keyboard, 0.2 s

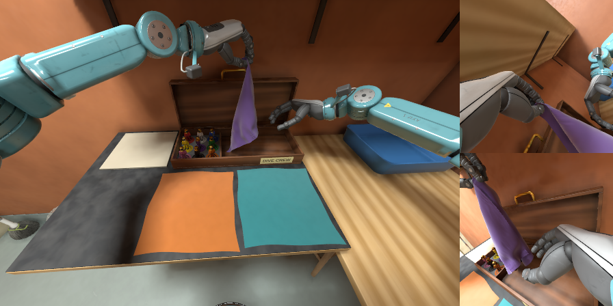R 156 271 440, -82 53 -22, -27 0 96, 38, tips 15 20 124, 21 73 125, 4 73 125. L 44 101 469, 56 69 46, -64 71 -30, 0, tips 15 -44 122, 21 -55 124, 4 -55 124. Base. Head -3 43. Camera 425, 0 68 73, 100 0 0

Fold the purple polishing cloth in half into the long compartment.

R> a4 w3 k1 q1 j1 x2 thumb 0 3 0 index 0 -1 0 middle 0 -1 0
